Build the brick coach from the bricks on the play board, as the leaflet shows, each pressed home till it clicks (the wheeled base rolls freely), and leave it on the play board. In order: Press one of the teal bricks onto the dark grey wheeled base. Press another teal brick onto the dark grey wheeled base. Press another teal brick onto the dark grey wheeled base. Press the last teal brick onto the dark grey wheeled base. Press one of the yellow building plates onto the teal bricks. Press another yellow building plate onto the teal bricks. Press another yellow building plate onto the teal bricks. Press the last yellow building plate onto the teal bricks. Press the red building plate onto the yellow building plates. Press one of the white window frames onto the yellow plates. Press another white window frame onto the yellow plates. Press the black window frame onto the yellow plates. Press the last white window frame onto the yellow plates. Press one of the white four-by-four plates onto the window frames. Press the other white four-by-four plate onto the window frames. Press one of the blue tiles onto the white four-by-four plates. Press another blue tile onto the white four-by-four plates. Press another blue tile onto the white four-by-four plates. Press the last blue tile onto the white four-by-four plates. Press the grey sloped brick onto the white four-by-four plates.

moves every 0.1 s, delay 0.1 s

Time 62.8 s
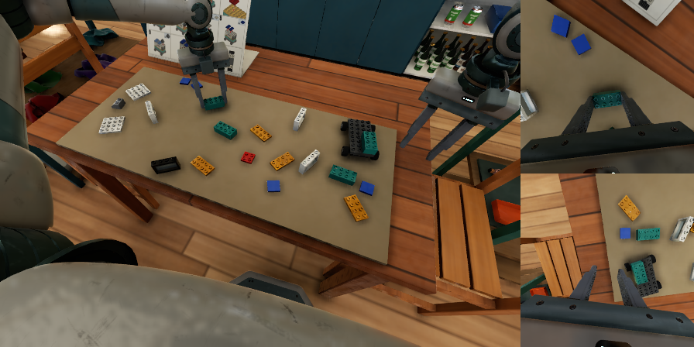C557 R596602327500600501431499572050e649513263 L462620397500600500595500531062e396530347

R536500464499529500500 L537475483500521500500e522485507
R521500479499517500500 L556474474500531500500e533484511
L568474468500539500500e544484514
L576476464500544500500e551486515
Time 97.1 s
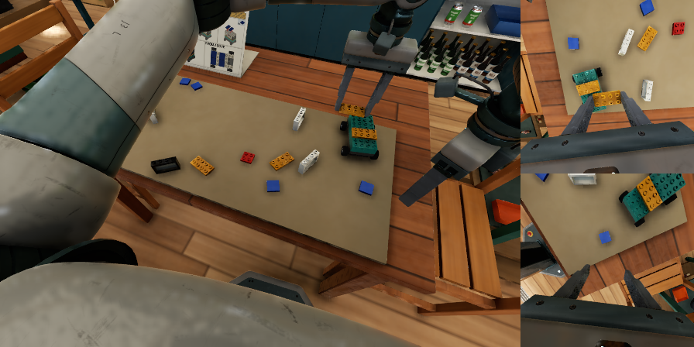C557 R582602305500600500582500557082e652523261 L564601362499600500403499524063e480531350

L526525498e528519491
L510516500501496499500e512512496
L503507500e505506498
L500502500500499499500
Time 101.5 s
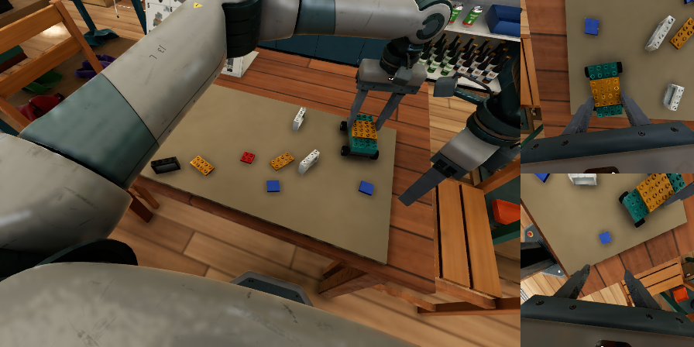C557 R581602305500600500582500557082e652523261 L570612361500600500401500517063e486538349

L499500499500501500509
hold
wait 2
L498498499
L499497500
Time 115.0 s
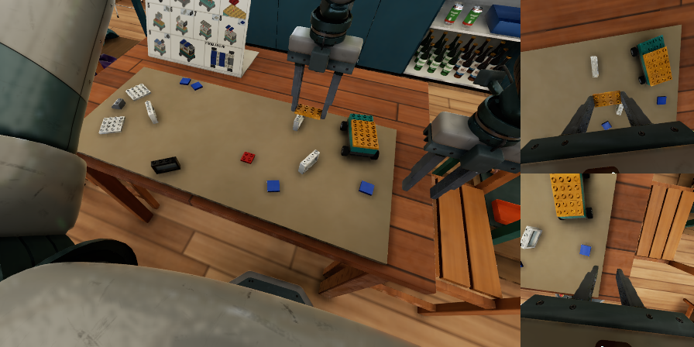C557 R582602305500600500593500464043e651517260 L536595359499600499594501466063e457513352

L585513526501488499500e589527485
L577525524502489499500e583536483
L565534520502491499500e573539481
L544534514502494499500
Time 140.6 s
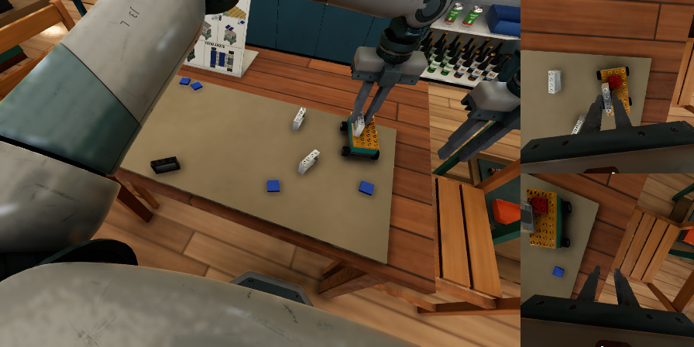C557 R609602327500600500599500484033e655525256 L564603358500600500599500484024e481521348

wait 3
L499495500
L499489500e500495498
L497479499e500489497
L495469498e497483496
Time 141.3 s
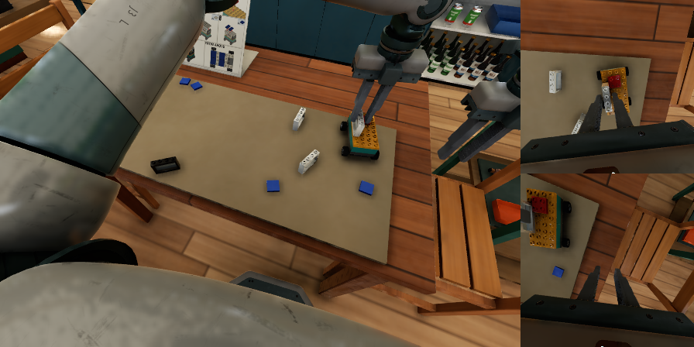C557 R609602327500600500599500484033e655525256 L564601358500600500599500484024e480519347

R495498501 L484468496500499500500e486481499
R489496506500501500500 L468474494500497500500e470481504
R476493514500503500500 L447484491499495500528e450482509
R460490524500504500500 L429492489499493500500e433483511
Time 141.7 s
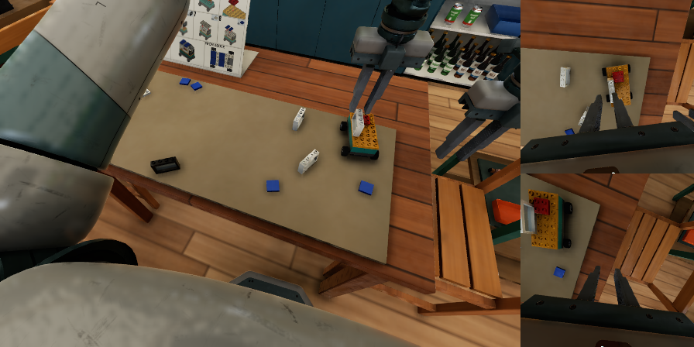C557 R606601329500600500598500483033e653524259 L556592357500600501599500486041e472512348

R446487532500506500500 L418497486499492500540e423484510
R438485537500506500500 L412498484500492500500e418488507
R434485539500507500500 L410499483500492500500e416489502
R433485540500507500500 L410499483499492500500e415492497
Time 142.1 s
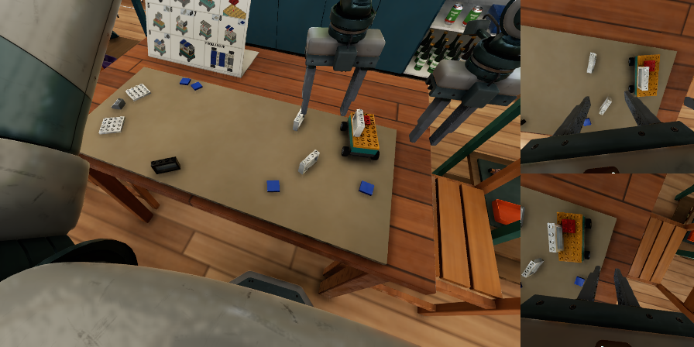C557 R589597339500600499597500476033e643519275 L530592352500600501600500495081e446507350

R432484540501507500500 L410500483499492500500
R432484540501507500500 L410501483499491501500
R432487540501507500500 L409504483499491501500
R432493540501507500500 L409509484499491501500e414509478
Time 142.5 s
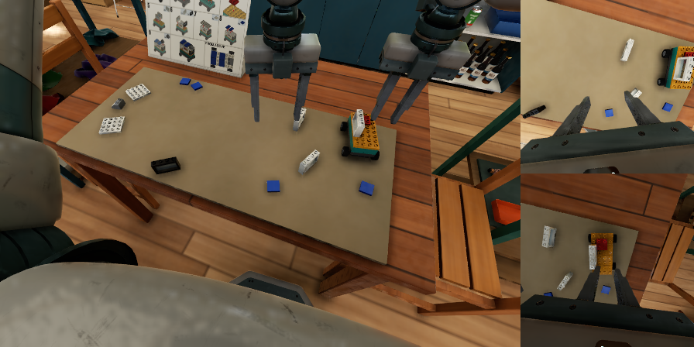C557 R568593353500600500595500468033e627514293 L502592348501600501600499504081e418506347

R433507540501507500500 L409515484499492501500
R433526540501507501500e437515548 L410521484499492501500
R434541540501507501500 L410524483500492501500
R436549539501507501500 L411526483500491501500
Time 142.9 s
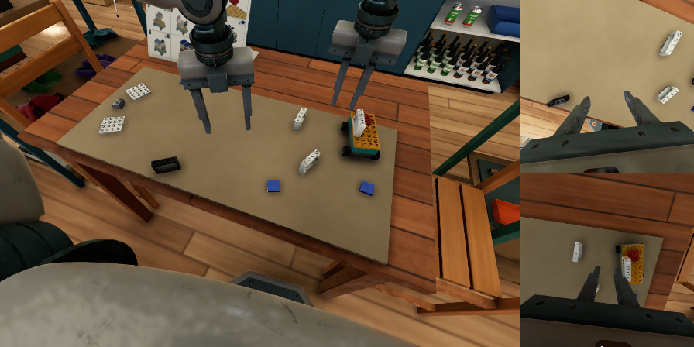C557 R546598366500600499592500461033e607517309 L473598343501600500599499513081e390512338

R444546533501506500500 L413526483500492501500
R457535525501504500500 L415526483500492501500
R473522516 L426525485500493501500
R488511508 L443523488500494501500e452534454
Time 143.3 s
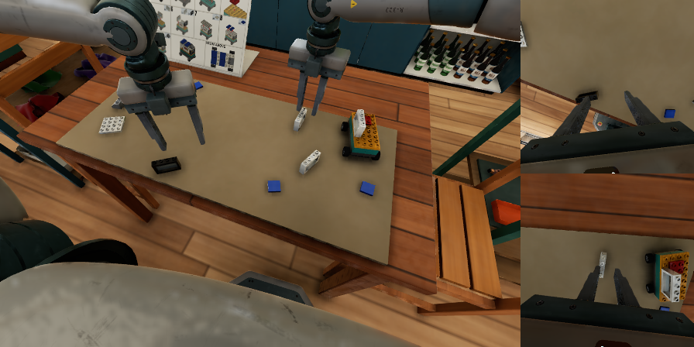C557 R531611376500600499590499456033e591526318 L446607338501600501598499522081e363526320

R496504503 L463519492
L482513496
L493508498
hold
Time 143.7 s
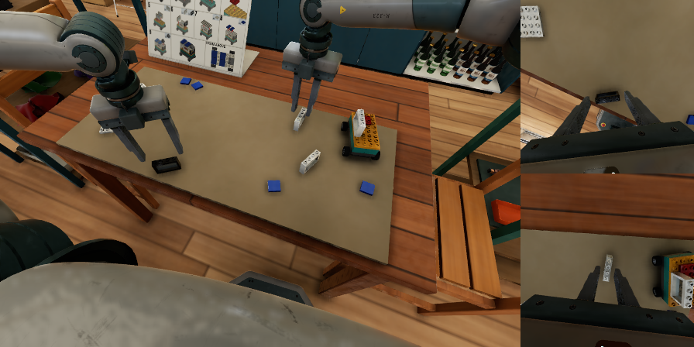C557 R530612377500600500590500456033e590527319 L436612337501600500597499525081e356532312

hold
hold
hold
R501499499500501500500
hold
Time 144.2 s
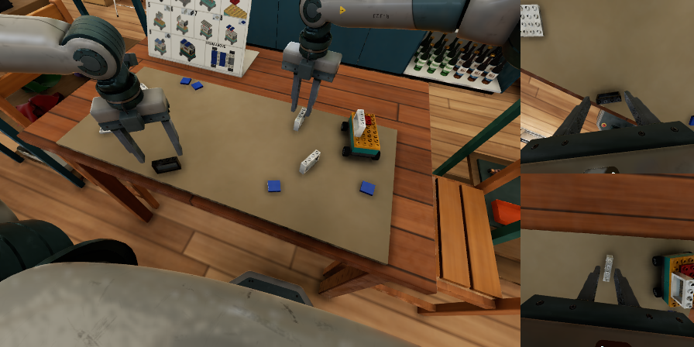C557 R530612377500600500590500456033e590527319 L436612336500600500597500525081e356532312

hold
L503499499
hold
hold
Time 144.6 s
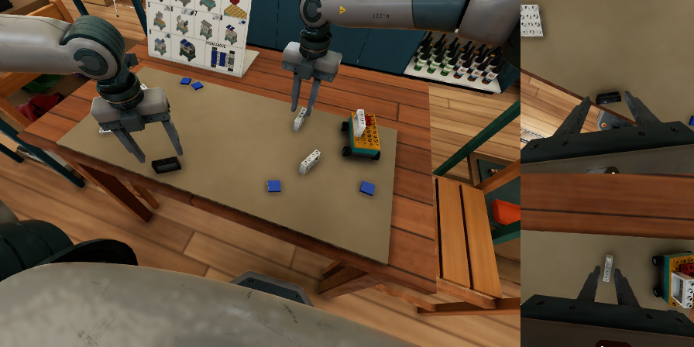C557 R530612377500600500589500455033e590527319 L437612336500600500597500525081e356532313

hold
hold
R501508498
R501516498
R501518498
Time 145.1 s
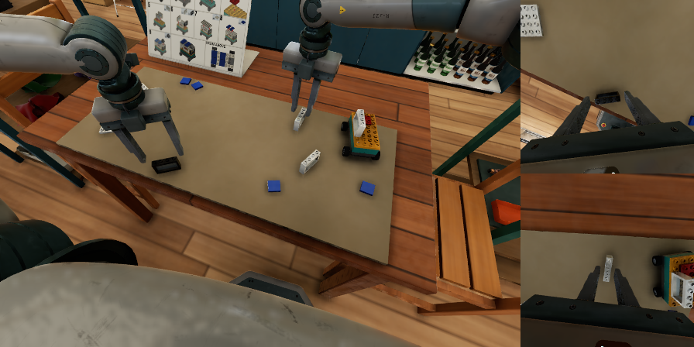C557 R530612377500600500589500455033e590527319 L437612336500600500597500525081e356532313

R501513499
hold
R500502499500500500466
hold
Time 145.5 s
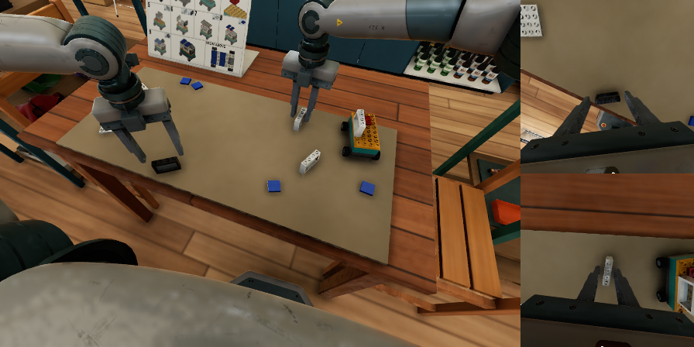C557 R530618377500600500589500455033e590530320 L437612336500600500597500525081e356532313

hold
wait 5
R501498499
R503492498500499500500
R506483497
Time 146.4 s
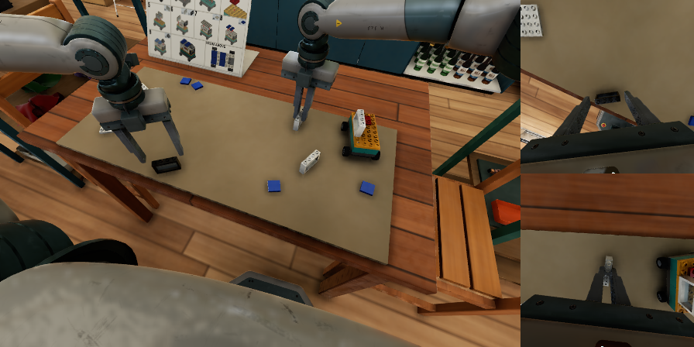C557 R530618377500600500589500455014e590530320 L437612336500600500597500525081e356532313

R517466492501497500500
R530451486501495500500
R546439479500492500500
R557435474499490500500
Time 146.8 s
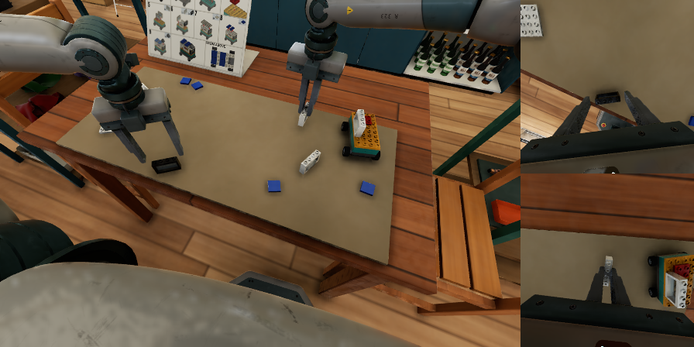C557 R536607374500600501591500459014e598522315 L437613336500600500597500525081e356532313

R563440471499489500500e553469463
R566449470499488500500e553474460
R566464469499488500500
R565480470499488500500
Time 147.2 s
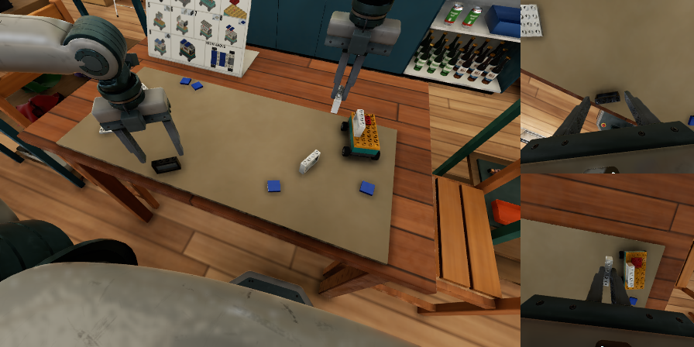C557 R552590367500600501595500468014e611514305 L437612337500600500597500525081e356532313

R559499473499489500500
R551514477499491500500
R536528484499494500500
R521537490500496500500
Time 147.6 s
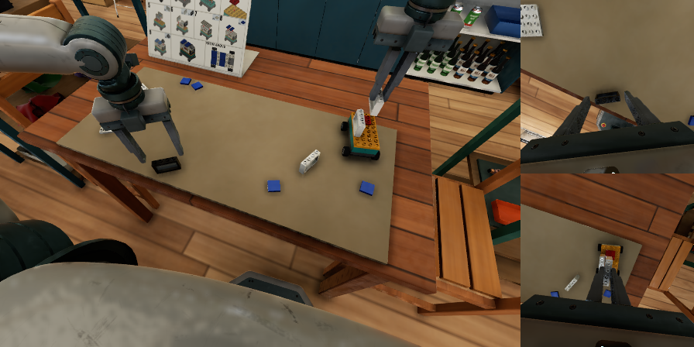C557 R573588358500600500598500482014e629516292 L437612337500600500597500525081e356532313

R509535494 L500499499
R504526497
R501514498
hold
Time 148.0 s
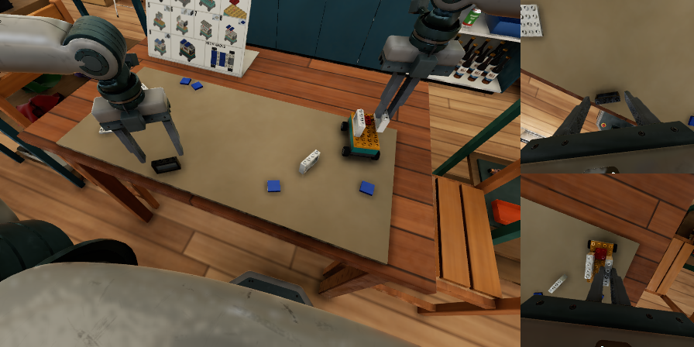C557 R577598356500600500599500484014e632520291 L437612337500600500597500525081e356532313

R500502499
hold
hold
hold
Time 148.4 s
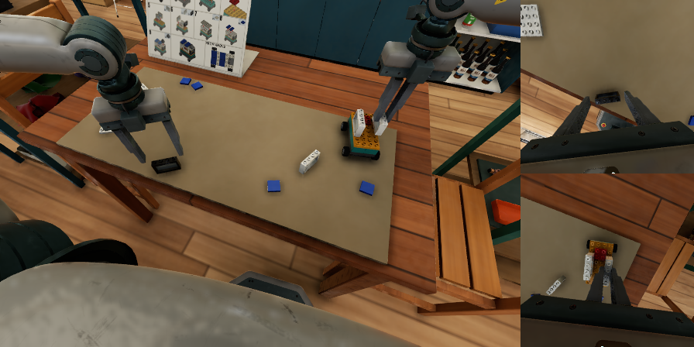C557 R577600356500600500599500484014e632521292 L437612337500600500597500525081e356532313

hold
R501499499
hold
R502499499
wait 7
R500503498
R500505498
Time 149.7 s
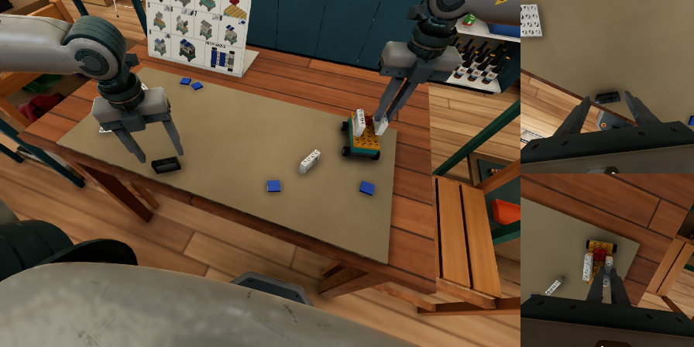C557 R577600356500600500599500484014e632521292 L437612337500600500597500525081e356532313

R500506498500501500500
R500504499
R500502499
R499501499
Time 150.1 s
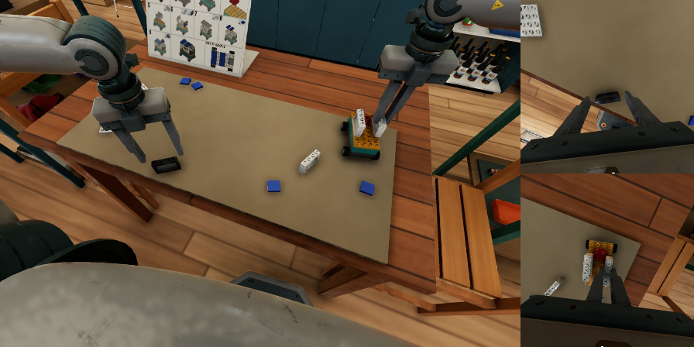C557 R577602356500600500599500483014e632522292 L437612337500600500597500525081e356532313

R499501499e497498502
R500502499
R500505499
R500508499
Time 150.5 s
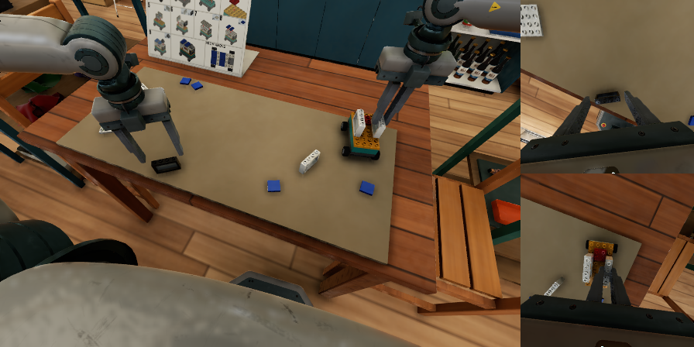C557 R577602356500600500599500483014e632522292 L437612337500600500597500525081e356532313

R501511499
R501513499
R501512499
R501511498
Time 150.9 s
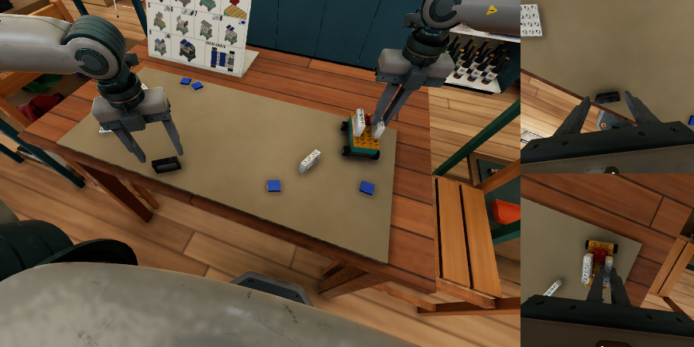C557 R577603356500600500599500483014e632522293 L437612337500600500597500525081e356532313

R500506498
R500501498
R500500498
hold
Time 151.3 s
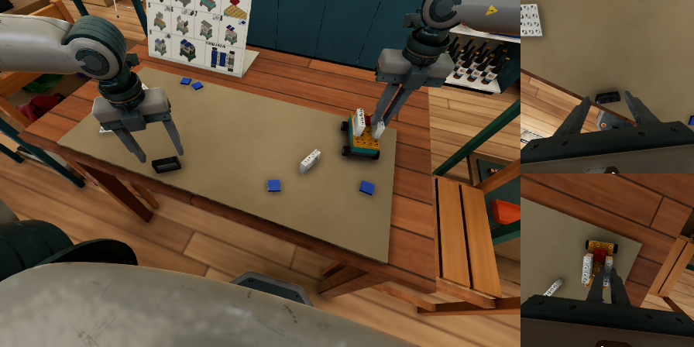C557 R577603356500600500599500483014e632522292 L437612337500600500597500525081e356532313

R500499498
hold
hold
hold
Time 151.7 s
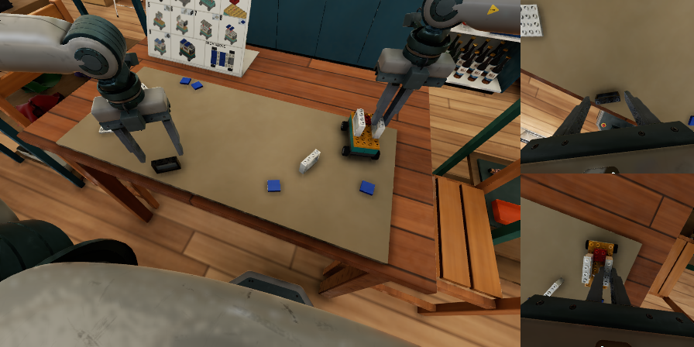C557 R577603356500600500599500483014e632522292 L437612337500600500597500525081e356532313

hold
R500499499500500500510 L500505499
L500511499
L500519499
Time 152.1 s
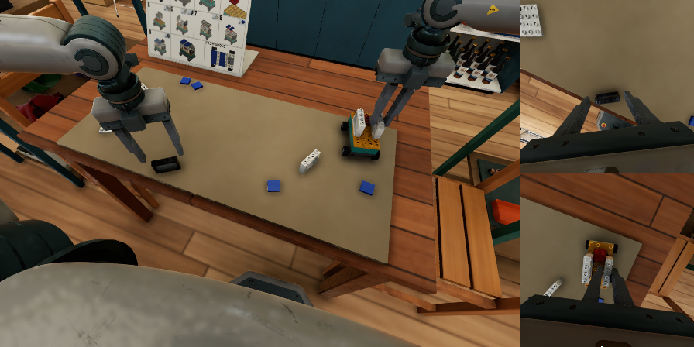C557 R576603356500600500599500483024e632522292 L436614337500600500597500525081e356532313

R501498499 L500522499
R501492499 L501522499e502512506
R501485499 L501519498e503513506
R502475497 L500514498
